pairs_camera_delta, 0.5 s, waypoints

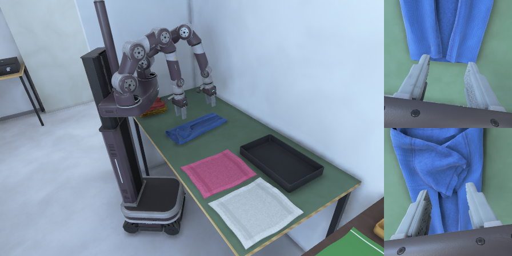R -68 -80 1521, 7 85 52, -66 -35 67, 50. L 129 -169 1641, 17 82 55, -49 -42 77, 50. Base. Camera 1629, -7 -85 -52

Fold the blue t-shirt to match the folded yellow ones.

R: position x=+11 y=+5 z=-31 rotation rx=-0.4 ry=-9.2 rz=-7.6 | L: position x=-40 y=+18 z=-44 rotation rx=+3.5 ry=+28.9 rz=+18.6 | base forward=+0 left=+0 turn_left=+0.0
